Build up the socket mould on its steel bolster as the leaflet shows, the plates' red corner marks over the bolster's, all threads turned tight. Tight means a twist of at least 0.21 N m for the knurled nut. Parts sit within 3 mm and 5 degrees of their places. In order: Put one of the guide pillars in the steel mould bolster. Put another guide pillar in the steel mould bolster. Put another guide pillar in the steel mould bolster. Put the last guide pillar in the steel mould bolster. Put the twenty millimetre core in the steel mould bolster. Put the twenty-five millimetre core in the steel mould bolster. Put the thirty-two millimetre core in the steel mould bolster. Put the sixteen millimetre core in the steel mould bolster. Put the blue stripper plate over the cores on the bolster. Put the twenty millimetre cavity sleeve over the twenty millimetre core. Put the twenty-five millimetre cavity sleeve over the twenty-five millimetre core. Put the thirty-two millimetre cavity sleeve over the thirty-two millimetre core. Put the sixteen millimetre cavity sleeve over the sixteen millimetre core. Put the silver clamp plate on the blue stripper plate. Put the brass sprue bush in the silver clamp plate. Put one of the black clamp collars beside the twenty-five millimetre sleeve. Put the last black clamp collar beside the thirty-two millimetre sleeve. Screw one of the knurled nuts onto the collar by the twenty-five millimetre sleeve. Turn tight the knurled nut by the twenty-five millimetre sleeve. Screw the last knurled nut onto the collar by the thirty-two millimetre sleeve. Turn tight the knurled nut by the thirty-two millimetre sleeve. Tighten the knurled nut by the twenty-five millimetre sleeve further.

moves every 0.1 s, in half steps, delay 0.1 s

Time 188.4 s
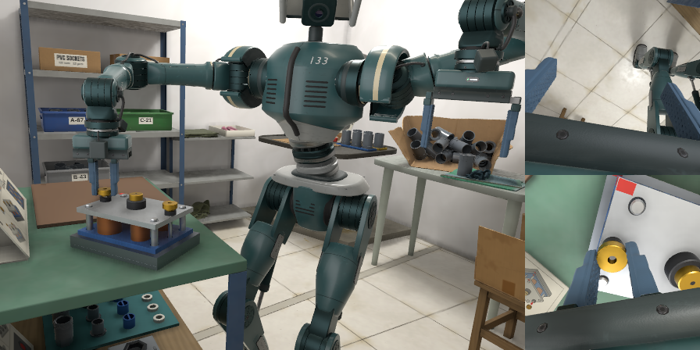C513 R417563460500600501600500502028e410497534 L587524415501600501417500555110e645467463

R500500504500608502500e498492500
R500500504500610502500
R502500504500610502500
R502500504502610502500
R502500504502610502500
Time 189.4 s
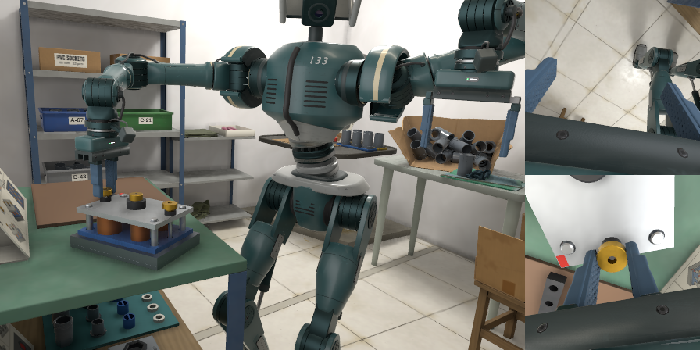C513 R417563460499600500453500412028e410497534 L587524415501600500417500555110e645467463

R502500500500602502500
R502500500498562500500
R502500500498522500500
hold
hold
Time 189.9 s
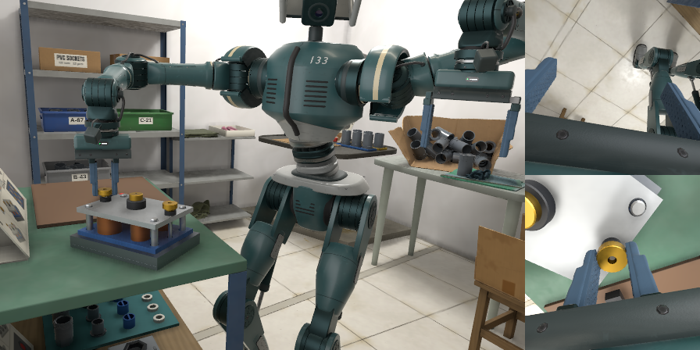C513 R417563460500600501407500463028e410497534 L587524415501600500417500555110e645467463

R502500500500456500510
R502500500500412500500
R500500500500398500500e500496496
R498498500500398500500
R498498500502398498500
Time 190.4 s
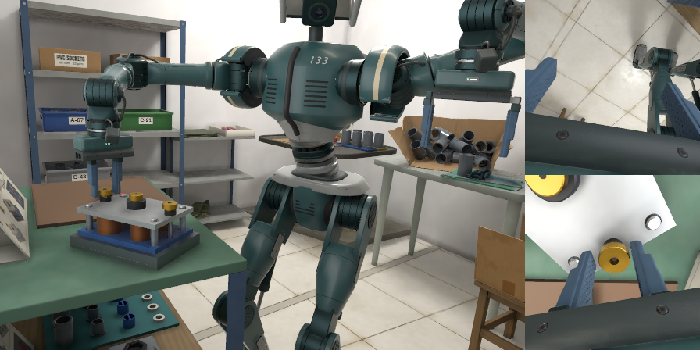C513 R418563460500600501430500428038e410497534 L587524415501600500417500555110e645467463

R500500500502396498500
R500500500500398500500
R500500500500398500500
R500500500502398498500
R500500500502398498500e500494498
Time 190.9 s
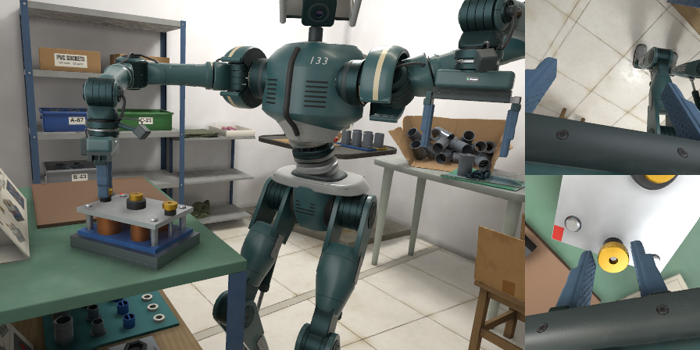C513 R417563461499600501530501404038e410497534 L587524415501600500417500555110e645467463

R500500500500398498500
R500500500500398500500
R500500500500398500500
R500500500500398498500
R500500500502398498500
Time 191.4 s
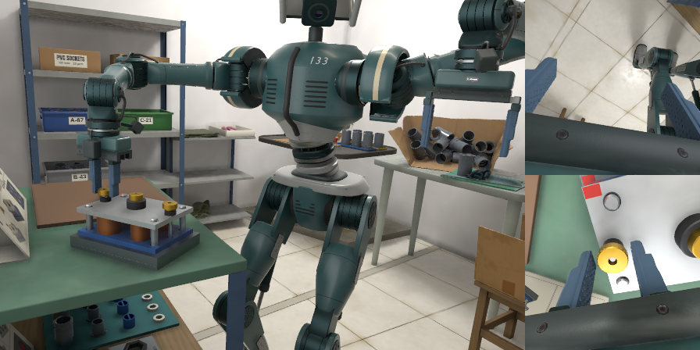C513 R418563460499600501596501471038e410497534 L587524415501600500417500555110e645467463

R500500500502398500500
R500500500500398498500e498492500
R500500500500398498500
R498498500500398500500
R500498500502398500500
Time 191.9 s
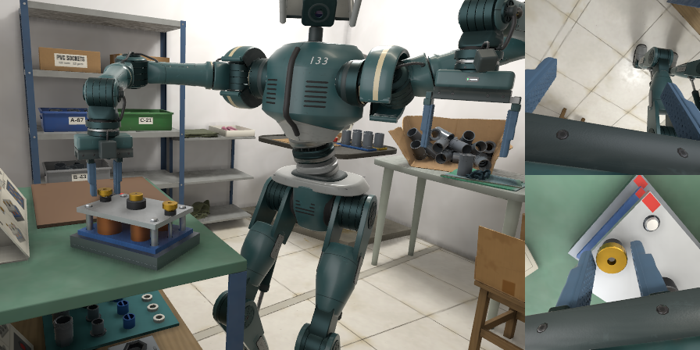C513 R418563460499600500578500563038e410496534 L587524415501600500417500555110e645467463

R500500500502398498500
R500500500502398498500
R500500500500398498500
R500500500500398498500
R500500500502398500500
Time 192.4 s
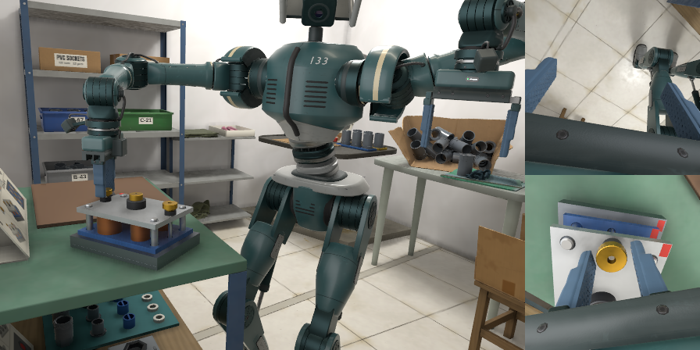C513 R417563460499600500492500600038e410497534 L587524415501600500417500555110e645467463

R500500500502398500500e500494498
R500500498500398498500
R500500500500398498500
R500500500502398500500
R500500500502412500462
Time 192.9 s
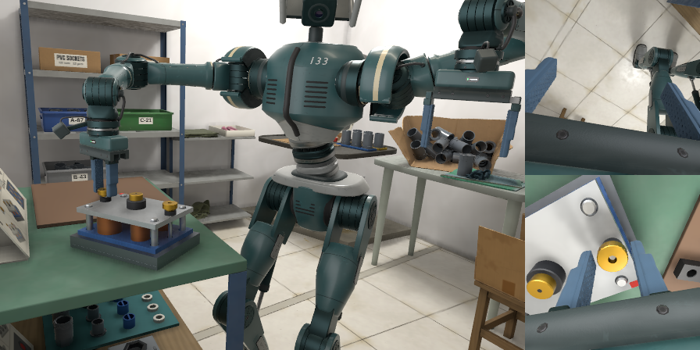C513 R417563460500600500413500549038e410497534 L587524415501600500417500555110e645468463

R500500500500486500500
R500500500498566500500
R500500500498604500500e498492500
R500500500500610502500
R500500500500610502500
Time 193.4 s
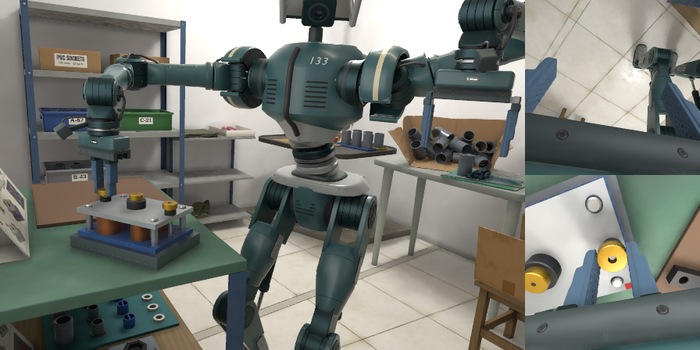C513 R417563460499600500418500557028e410497534 L587524415501600500417500555110e645468463

R500500500498610502500
R500500502498610502500
R500500502498610500500
R500500502500610500500
R500500502500610500500
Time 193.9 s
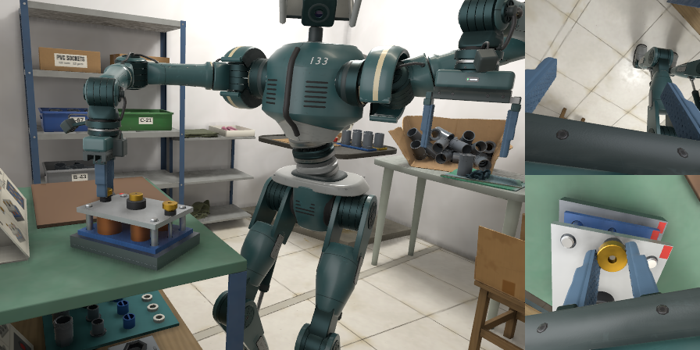C513 R418563460499600500508500600028e410497534 L587524415501600501417500555110e645468463

R500500502498608502500e498492500
R500500502498608502500
R500500502500610502500
R500500502500610502500
R500500502500610502500
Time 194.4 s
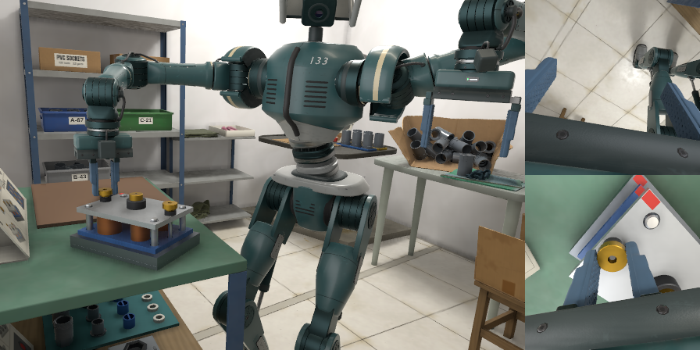C513 R417563460499600501590500544028e410497534 L587524415501600500417500555110e645467463

R500500502500610502500
R500500502500610502500
R500500502500610504500e500494498
R500500502500608504500
R500500502500608502500
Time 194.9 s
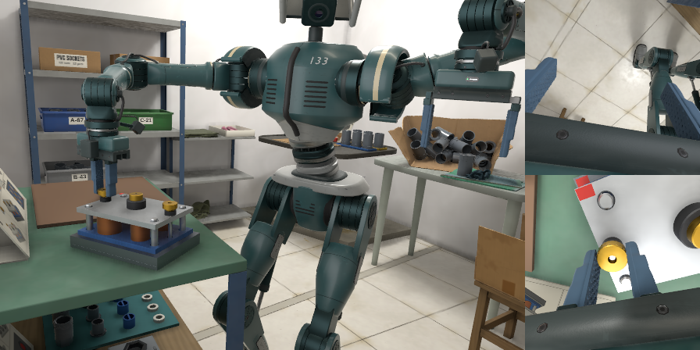C513 R417563460500600501583500444028e410497534 L587524415501600500417500555110e645467463

R500500502500610502500
R500500502500610502500
R502500502500610502500e500496498
R502500502500610500500
R502500502500610500500
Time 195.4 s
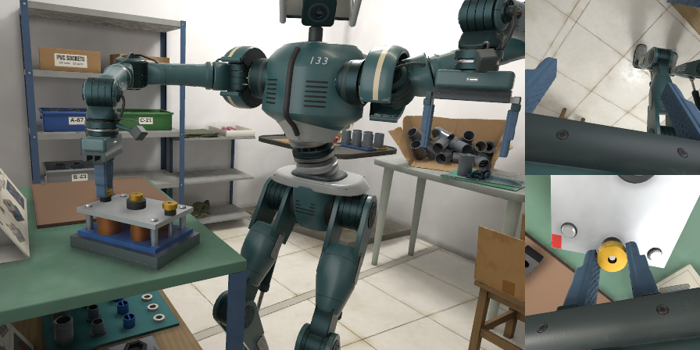C513 R417563460499600501493500400028e410497534 L587524415501600501417500555110e645467463

R502500502500610502500
R502500502498610502500
R500500500498602502500e498494500
R500500500500562500500
R500500500500522500500
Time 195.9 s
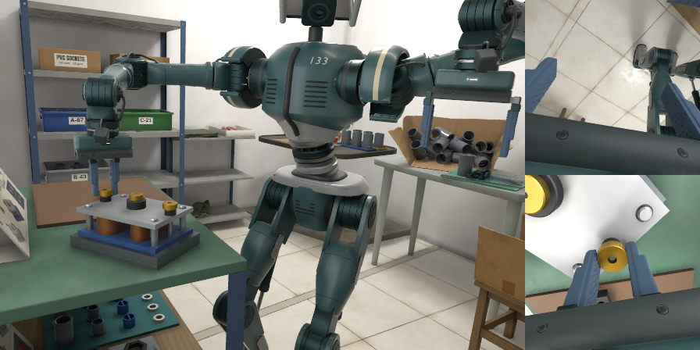C513 R417563460499600500411500454028e410497534 L587524415501600500417500555110e645467463

hold
hold
R500500500500452500510
R500500500500406500500
R500500500502392498500
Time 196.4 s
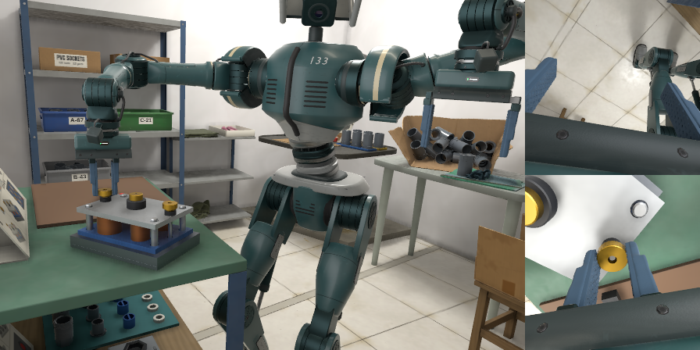C513 R417563460500600500414500450032e410497534 L587524415501600500417500555110e645467463

R500500500502392498500
R502500500500390498500
R500500502500390500500
R500500500500390500500e500496498
R500500500500392498500
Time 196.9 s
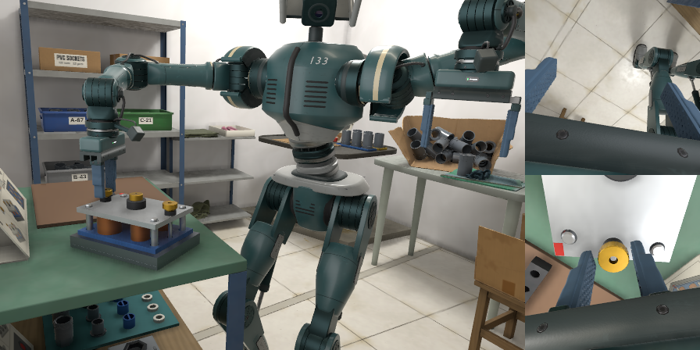C513 R417563461499600501499501400038e410497534 L587524415501600500417500555110e645467463

R500500500502392498500
R500500500502390500500
R500500498500390500500
R500500500500390498500e500498498
R500500500502390498500
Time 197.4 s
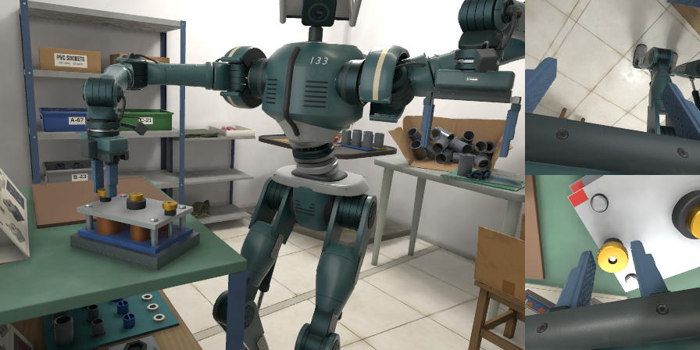C513 R417563460499600501586501449038e410497534 L587524415501600500417500555110e645467463

R500500500500392498500
R500500500500392498500
R500500500500390500500
R500500500500390500500e500494496
R500500500502392498500
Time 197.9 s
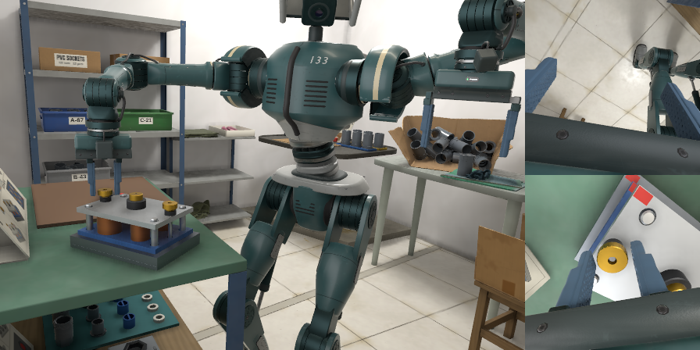C513 R417563460499600500587501549038e410498534 L587524415501600500417500555110e645467463

R500498500502392498500
R500500500502390498500
R500502500500390500500
R500500500500390500500
R500500500502390498500
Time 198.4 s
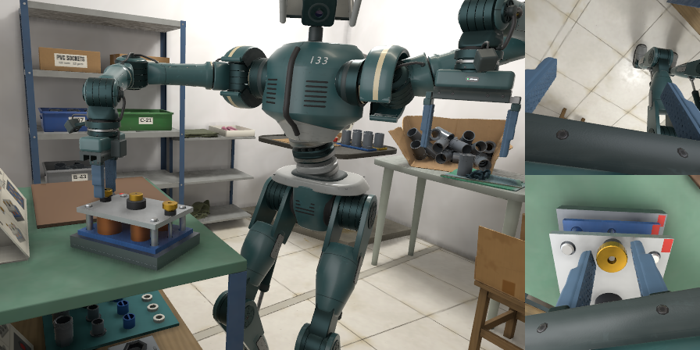C513 R417563460499600500502500600038e410497534 L587524415501600500417500555110e645467463

R500500500502392498500
R500500500500392498500e498492500
R500500500500390500500
R500498500502390500500
R500500500502406500462
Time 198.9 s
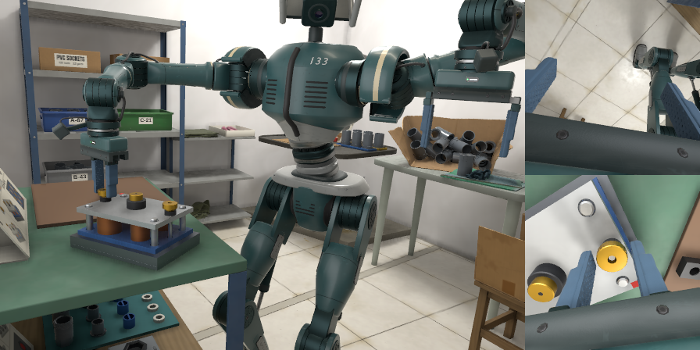C513 R417563460499600500414499552038e410497534 L587524415501600500417500555110e645468463

R500500500500482500500
R500500500500566500500
R500500500500604500500
R500500500498610502500
R500500500498610502500e500496498
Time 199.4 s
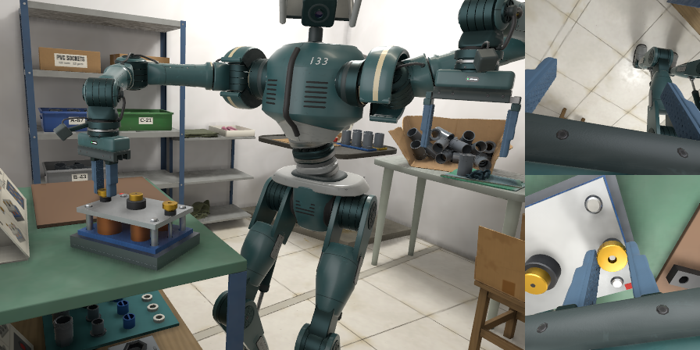C513 R417563460499600501418499557029e410497534 L587524415501600500417500555110e645468463

R500500500498610500500
R500500500498610500500
R498500502498610502500
R498500502500608502500
R498500502500608502500e500496500
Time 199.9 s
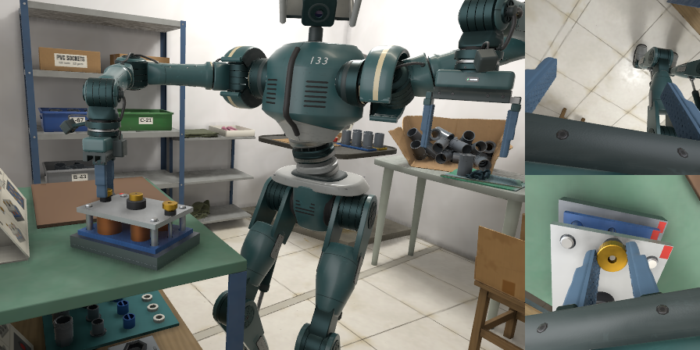C513 R418563460499600500508500600029e410497534 L587524415501600501417500555110e645467463

R500500502498610502500
R500500502498610502500
R500500502500610502500
R500500502500610502500e500494498
R500500502500610502500
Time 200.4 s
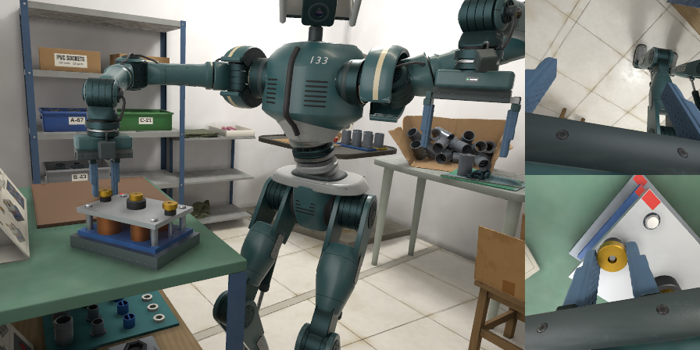C513 R417563460499600501585500553029e410498534 L587524415501600500417500555110e645467463

R500500502500608502500
R500500502500610502500
R500500504500610504500
R500500504500610504500
R500500502500610502500
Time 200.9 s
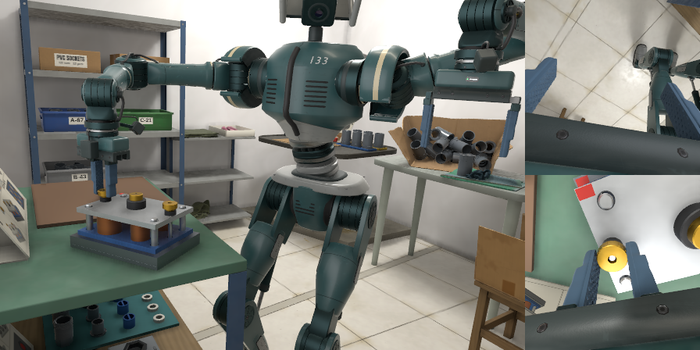C513 R417563460500600500583501444029e410497534 L587524415501600501417500555110e645467463

R502500502500608502500e500494498
R502500502500608502500
R502500502500610500500
R502500502500610500500
R502500502500608500500
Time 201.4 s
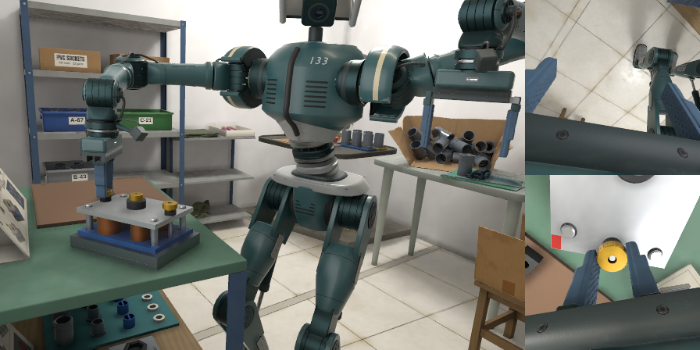C513 R417563460499600501504501400029e410497534 L587524415501600501417500555110e645468463

R502500502498608502500e498494500
R502500502498610502500
R502500500500602500500
R502500500500564500500
hold
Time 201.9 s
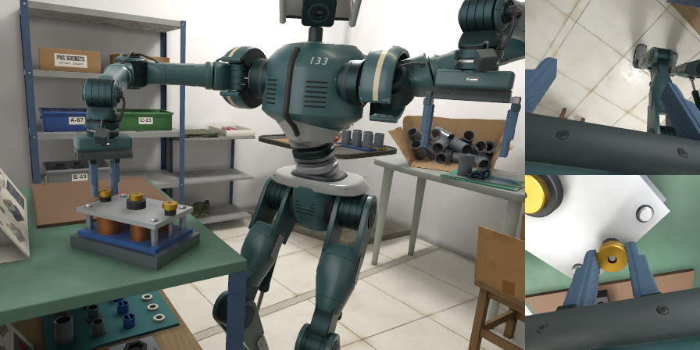C513 R417563460499600501411500453029e410497534 L587524415501600500417500555110e645468463

hold
R500500500500500500500
R500500500500492500510
R500500500500456500509
R500500500500416500500
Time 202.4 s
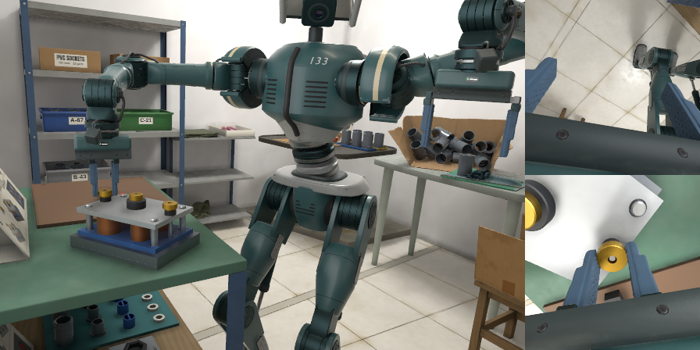C513 R417563460500600501408500460032e410497534 L587524415501600500417500555110e645468463

R500500502500396498500
R500500502502392498500
R500500500502394500500e500492498
R500500498500394500500
R500500500500394498500
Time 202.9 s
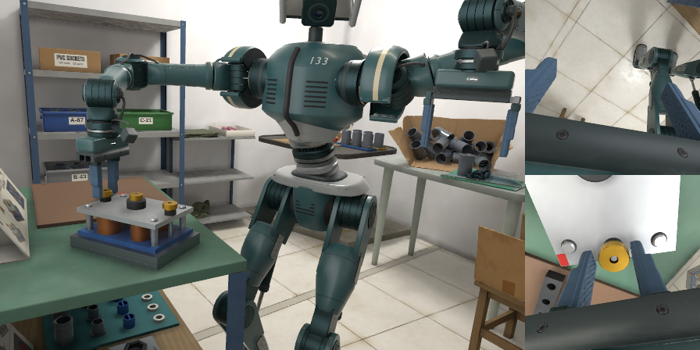C513 R417564461499600501476501403038e410497534 L587524415501600500417500555110e645467463

R500500500502394498500
R500500500502394500500
R500500500500394500500
R500500500500394498500
R500500500500394498500
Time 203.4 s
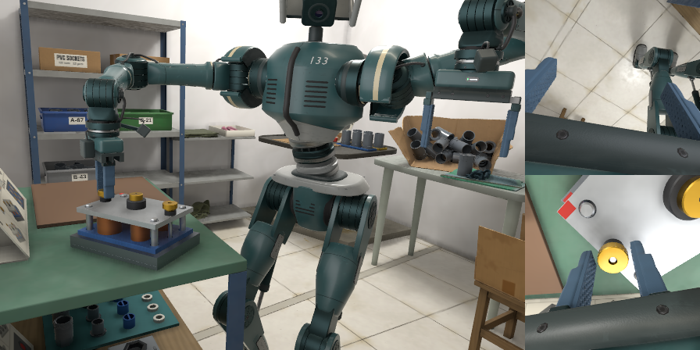C513 R417563460499600501570501429038e410497534 L587524415501600500417500555110e645467463

R500500500500394498500e498492500
R500500500502394500500
R500500500502394500500
R500500500500392498500
R498500500500392498500
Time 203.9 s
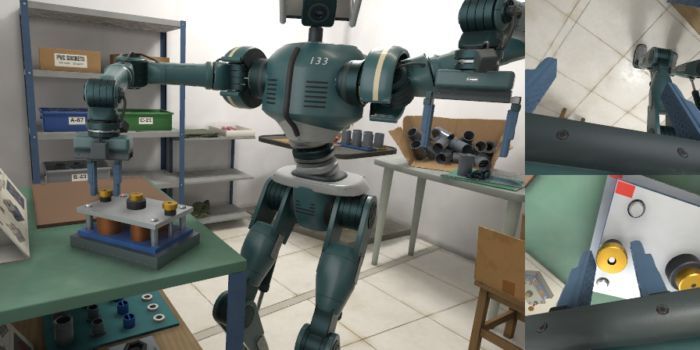C513 R418564460499600501598501522038e410497533 L587524415501600500417500555110e645468463

R500500500502394498500
R500500500502394500500
R500500500500394500500
R500500500500394498500
R500500500502394498500e500494498
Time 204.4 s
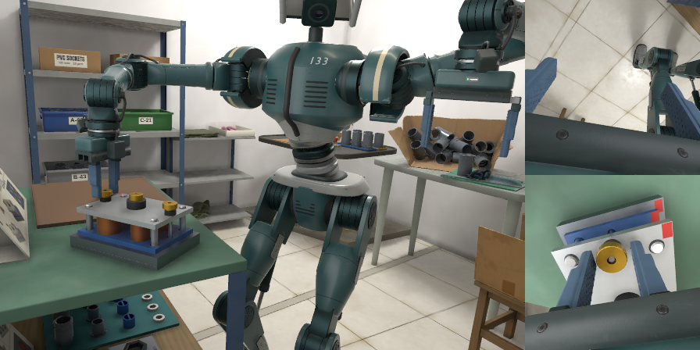C513 R417564461499600500533500594038e410498534 L587524415501600500417500555110e645468463

R500500500502394500500
R500500498500392500500
R500500500502392498500
R500500500502394498500
R500500500502394498500
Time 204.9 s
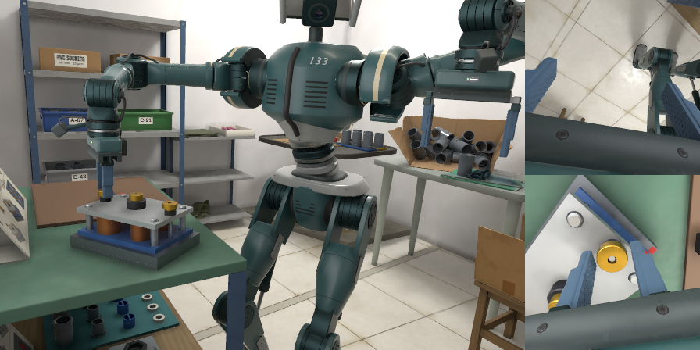C513 R417563460499600500437499577038e410497534 L587524415501600500417500555110e645468463

R500500500500410500462
R500500500500484500500
R500500500500564500500e500496500
R500500500500600502500
R500500500498606502500
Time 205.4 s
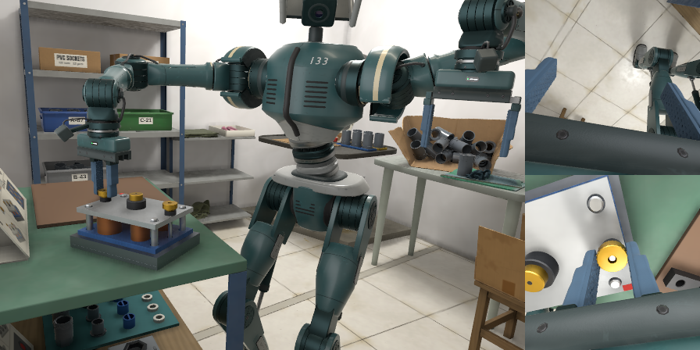C513 R417564460500600500414499552029e410498534 L587524415501600500417500555110e645468463

R500500500498608502500
R498500500500608502500e500494500
R498500500500606502500
R498500502500606502500
R498500502500608502500
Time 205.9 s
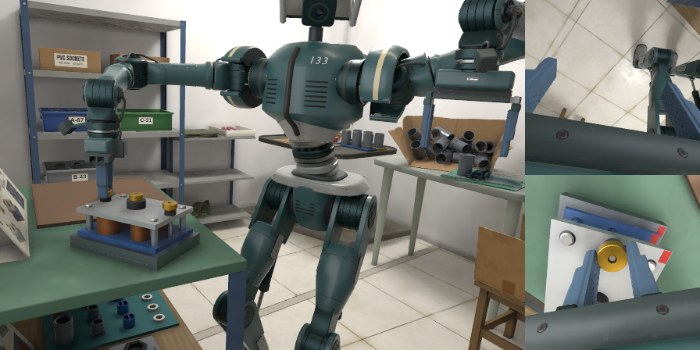C513 R418564460499600500488500599029e410497534 L587524415501600500417500555110e645467463

R498500502498608502500
R498500502498606502500
R498500502500606502500e500494498
R500500502500608502500
R500500502500608502500
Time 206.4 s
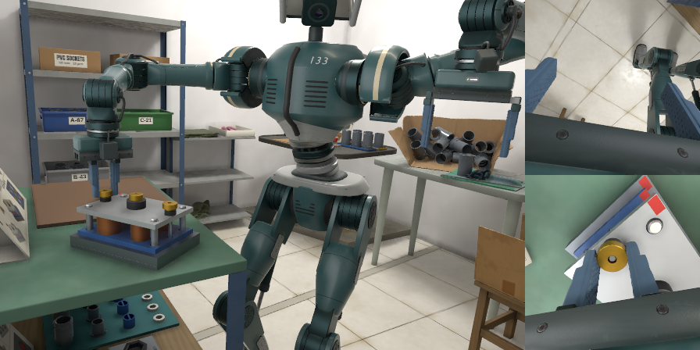C513 R417564460500600501584500554029e410497533 L587524415501600500417500555110e645467463

R500500504500606502500
R500500504500606502500
R500500504500606502500
R500500504500608502500e500496498
R500500502500608502500
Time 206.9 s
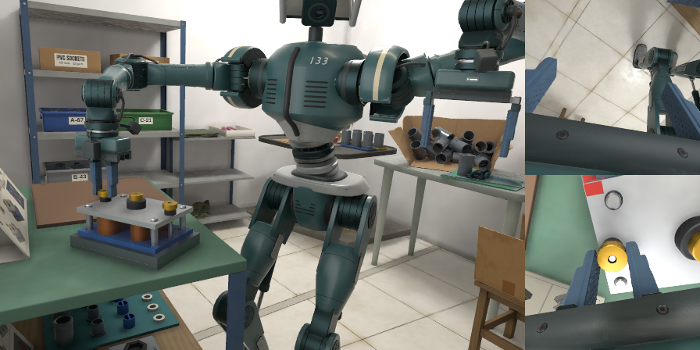C513 R417564460500600500590500457029e410498534 L587524415501600501417500555110e645468463

R500500500500606502500
R498502500500608502500
R498502502500608502500
R500502502500608502500e500494498
R500502502500610502500
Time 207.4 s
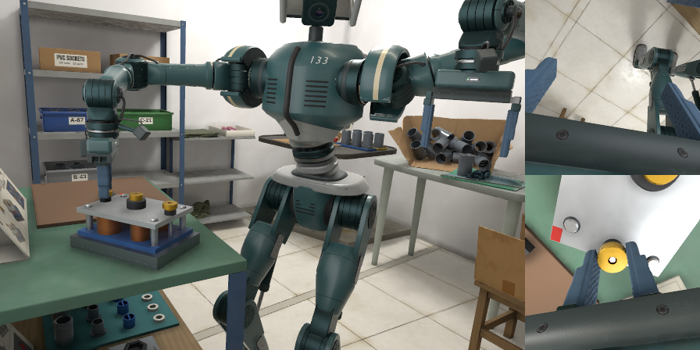C513 R418564460500600500512500401028e410498534 L587524415501600500417500555110e645467463

R500502502500610500500
R500502502500610500500
R500500502500610500500
R500500502500602500500
R500500502500564500500
